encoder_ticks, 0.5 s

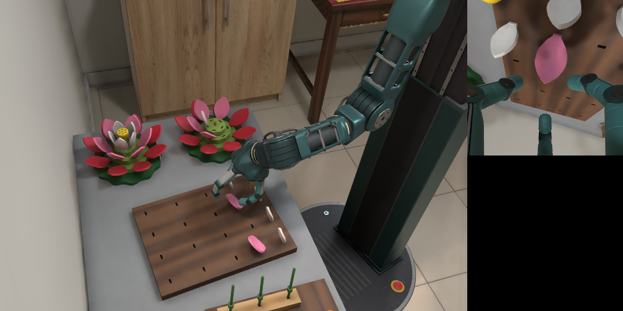R joints -1 7 92 -46 -98 -57, 474 -101 113, 39 -20 -90, 49 87 2, 64, tips 0 -40 153, 35 20 152, -35 20 152. Torso joints 779. Base. Camera 913 504 1057, -40 -55 -74, -83 56 3
2035,2126,3090,1526,934,1405,64,0,-40,153,35,20,152,-35,20,152,779,0,0,2048

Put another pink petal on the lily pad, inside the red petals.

2035,2128,2989,1532,1004,1476,64,0,-41,153,35,21,153,-35,20,152,779,0,0,2048
